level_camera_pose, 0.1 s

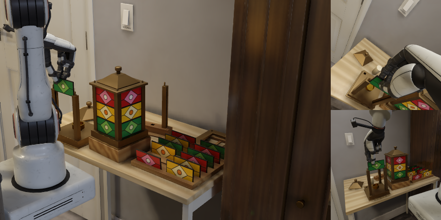R -385 592 1760, 5 100 4, 61 -7 79, 0, tips 22 57 176, 34 77 177, 9 77 177, -14 61 80, -31 59 73. Base. Camera 850, 1 38 93, 100 -1 0
R404648690505600504561493579000t500500500i500500500m500500500r500500500l500500500 B500500500

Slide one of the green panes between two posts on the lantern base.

R404650690t501515495i498493498m499492496l501500500
